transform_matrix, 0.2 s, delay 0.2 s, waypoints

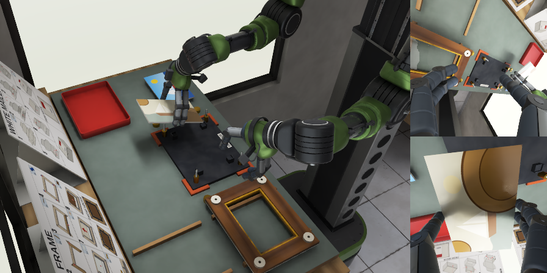R 602 -163 1023, 29 5 -95, 9 99 8, 116, tips 0 -67 146, 12 67 147, -12 67 147. L 600 187 1141, 16 -41 -90, 33 -84 44, 70, tips 0 44 146, 12 -43 146, -12 -43 146. Base. Camera 1028 716 1886, -38 -60 -71, -87 49 5
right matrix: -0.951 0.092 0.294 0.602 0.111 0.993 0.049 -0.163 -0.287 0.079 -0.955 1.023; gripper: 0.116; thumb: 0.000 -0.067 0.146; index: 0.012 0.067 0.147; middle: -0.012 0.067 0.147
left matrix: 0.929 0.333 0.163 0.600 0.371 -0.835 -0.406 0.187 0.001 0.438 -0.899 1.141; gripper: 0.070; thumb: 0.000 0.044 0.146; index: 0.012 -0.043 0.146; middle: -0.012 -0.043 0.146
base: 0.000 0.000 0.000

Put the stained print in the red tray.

right matrix: -0.465 0.757 0.458 0.636 0.855 0.519 0.011 -0.211 -0.229 0.397 -0.889 1.041; gripper: 0.102; thumb: 0.000 -0.062 0.148; index: 0.012 0.063 0.148; middle: -0.012 0.063 0.148
left matrix: 0.929 0.333 0.163 0.599 0.370 -0.835 -0.406 0.187 0.001 0.438 -0.899 1.145; gripper: 0.069; thumb: 0.000 0.045 0.146; middle: -0.012 -0.042 0.147
base: -0.001 0.000 0.000
